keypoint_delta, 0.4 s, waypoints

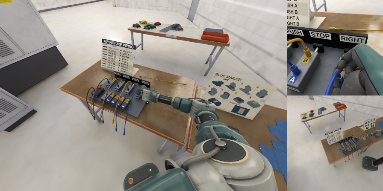R -54 631 566, -59 76 28, 42 -1 91, 0, tips 18 37 105, 20 47 106, 6 45 63, -10 42 57, -22 42 51. Base. Head -23 50. Camera 1562, 0 77 64, 100 0 0

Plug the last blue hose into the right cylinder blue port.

R503519498502501497502502497t503524485i505480482m500500500r500500500l500500500 B500500500 E500499
